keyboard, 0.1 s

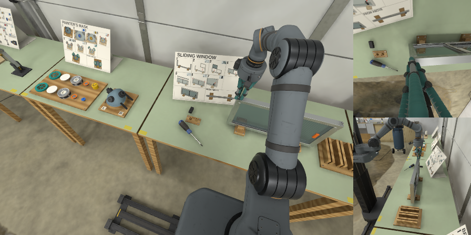R 309 631 570, 0 100 1, 93 -1 36, 14. Base. Camera 880, 0 82 57, 100 0 0

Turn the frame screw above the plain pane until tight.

> e2
